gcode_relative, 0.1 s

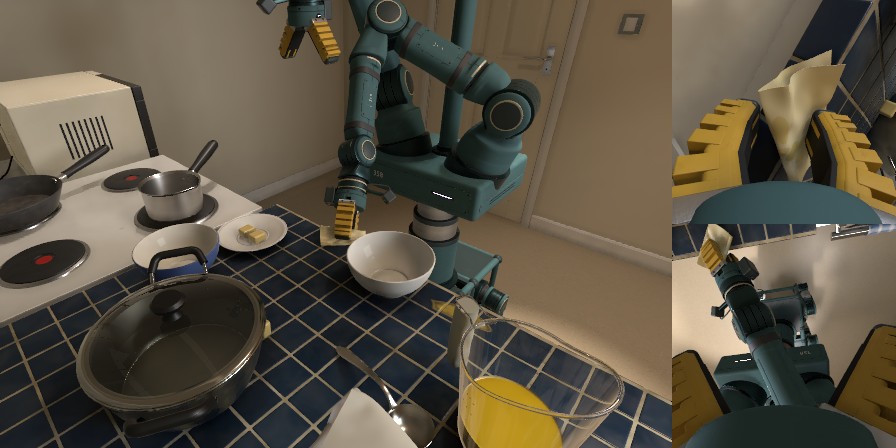R 455 -93 334, 0 0 -100, 0 -100 0, 87. L 505 49 -5, 61 36 -71, 61 37 71, 37. Camera 1022 540 456, -61 -61 -51, -70 72 -2

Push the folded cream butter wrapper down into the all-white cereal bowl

T2 G91 G1 X-0.4 Y0.7 Z-0.3 A0.4 B-0.1 C-3.9 S33.0
